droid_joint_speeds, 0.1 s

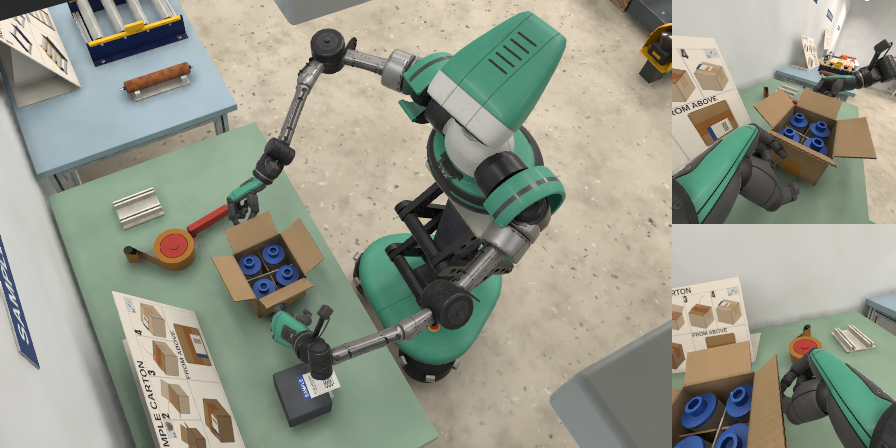R joints 97 56 -100 102 47 -33 109, 637 -143 134, 26 65 -72, 92 -39 -1, 0, tips 16 41 122, 17 53 123, 6 43 72, -10 40 63, -21 39 57. L joints 72 20 -30 43 91 -89 -21, 617 127 137, -48 -52 -71, -72 69 -2, 23, tips 15 -20 124, 15 -73 126, 6 -44 74, -10 -40 66, -21 -39 60. Torso joints 223. Base. Camera 871 692 1577, -27 -44 -86, -89 46 5

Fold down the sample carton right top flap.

[0.19, -0.20, 0.03, -0.04, 0.30, -0.33, -0.17, 1.00, -0.013, -0.123, 0.039, -0.015, 0.107, 0.037, 0.000, 0.000, 0.041, 0.000, -0.001, 0.041, -0.006, -0.010, 0.042, 0.01, -0.01, -0.06, 0.37, -0.14, 0.09, 0.30, 0.76, 0.000, 0.000, 0.000, 0.000, 0.000, 0.000, 0.000, 0.000, 0.000, 0.000, 0.000, 0.000, 0.000, 0.000, 0.000, 0.000, 0.000, 0.000, 0.00]
